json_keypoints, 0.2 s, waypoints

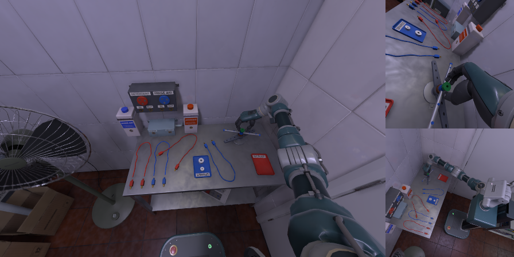R 628 -347 104, 0 1 -100, 32 95 0, 24, tips 16 27 125, 24 66 125, 6 65 126, -10 42 56, -22 42 51. Base. Camera 133 -10 679, 67 -5 -74, -8 -100 0
{"arm": {"points": [628.3, -347.9, 224.5, 620.8, -368.0, 104.4, 634.8, -326.3, 104.6], "thumb": [16.2, 26.8, 124.6], "index": [23.9, 66.3, 125.4], "middle": [6.4, 65.3, 125.5], "ring": [-10.3, 41.9, 55.8], "little": [-22.3, 42.0, 50.6]}, "base": [0.0, 0.0, 0.000]}

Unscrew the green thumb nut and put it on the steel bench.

{"arm": {"points": [626.2, -347.1, 222.5, 601.6, -362.0, 102.5, 650.0, -332.0, 102.4], "thumb": [15.1, 20.4, 124.6], "index": [24.0, 72.7, 125.4], "middle": [6.4, 73.4, 125.4], "ring": [-10.3, 40.4, 62.0], "little": [-21.3, 39.9, 55.2]}, "base": [0.0, 0.0, 0.001]}
